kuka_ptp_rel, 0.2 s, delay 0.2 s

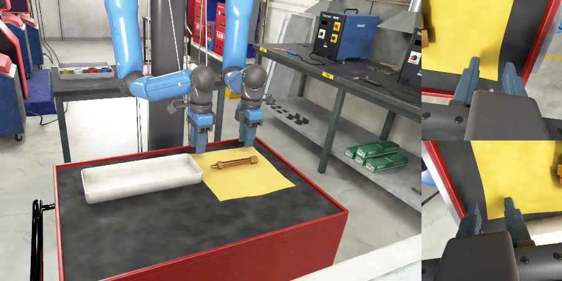R joints -29 1 112 0 -113 -60, 384 -47 992, 0 0 -100, 100 -3 0, 34. L joints -16 -4 117 0 -113 -75, 388 127 991, 0 0 -100, -100 2 0, 33. Torso joints 826. Base. Camera 1248 -419 1485, -81 39 -45, 40 91 7

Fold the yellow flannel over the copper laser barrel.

R: PTP_REL {A1 -0.06, A2 -0.43, A3 -0.96, A4 -0.01, A5 1.41, A6 0.05}
L: PTP_REL {A1 0.10, A2 -0.55, A3 -0.72, A4 0.00, A5 1.29, A6 -0.10}
